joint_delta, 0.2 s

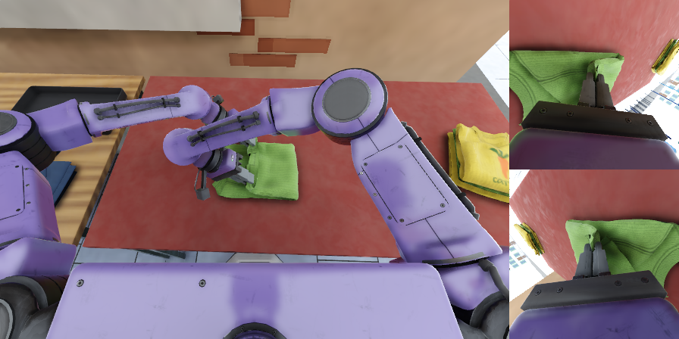R joints 105 -17 60 80 -23 -126 133, 373 20 75, -3 -65 -76, 3 75 -66, 6. L joints 91 39 73 97 -47 -50 -128, 503 16 78, -2 -65 -76, -3 -76 65, 7. Torso joints 721. Base. Head 0 62. Camera 115 1 618, 47 0 -88, 0 -100 0

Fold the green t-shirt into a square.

R468443477425515477497498 L462531513496517506440499 B500500500 E499500
